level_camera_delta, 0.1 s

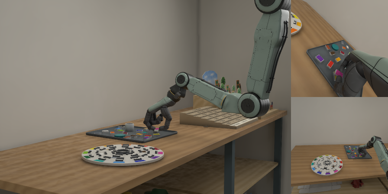R 52 336 1873, 0 100 1, -95 -1 32, 4, tips 23 38 128, 24 72 131, 8 52 83, -13 48 74. Base. Camera 364, 0 10 100, 100 0 0

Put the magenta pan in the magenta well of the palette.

R497498467499482500496t501505498i501494498m500500496r500501498 B500500500
